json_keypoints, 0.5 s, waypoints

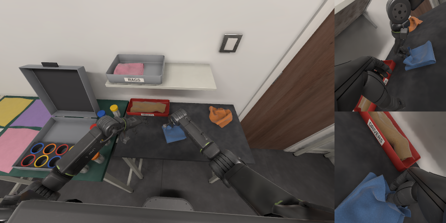R 562 2 22, -13 -4 -99, 93 34 -13, 0, tips 10 37 105, 17 45 106, 2 44 107, -11 40 102, -23 41 92. L 469 164 133, 14 -11 -98, -77 62 -18, 59, tips 13 -3 105, 18 -75 105, 3 -75 105, -11 -76 102, -23 -78 91. Base. Camera 129 6 709, 63 4 -78, 6 -100 0
{"right": {"points": [577.0, 7.3, 140.9, 552.6, -1.5, 23.3, 571.3, 5.3, 20.7], "thumb": [10.3, 36.8, 104.6], "index": [16.9, 45.0, 106.1], "middle": [1.7, 43.8, 106.8], "ring": [-10.7, 40.3, 102.4], "little": [-22.9, 40.9, 91.6]}, "left": {"points": [452.3, 176.8, 251.3, 438.5, 188.3, 126.2, 499.3, 139.2, 140.2], "thumb": [12.5, -3.2, 104.8], "index": [17.6, -75.2, 105.5], "middle": [3.1, -75.3, 105.5], "ring": [-10.6, -76.0, 102.3], "little": [-23.1, -77.7, 90.8]}, "base": [0.0, 0.0, 0.000]}

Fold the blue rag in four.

{"right": {"points": [586.1, 11.2, 141.3, 556.6, 0.5, 24.4, 585.6, 11.1, 20.2], "thumb": [12.6, 28.0, 104.5], "index": [17.7, 49.5, 105.2], "middle": [3.1, 49.8, 104.8], "ring": [-10.7, 49.7, 102.3], "little": [-23.1, 50.5, 91.6]}, "left": {"points": [452.7, 176.8, 251.3, 438.7, 188.2, 126.2, 499.3, 139.3, 140.0], "thumb": [12.6, -4.0, 104.7], "index": [17.6, -74.8, 105.4], "middle": [3.2, -75.0, 105.5], "ring": [-10.5, -76.2, 102.3], "little": [-23.4, -76.8, 90.7]}, "base": [-0.1, 0.0, 0.000]}
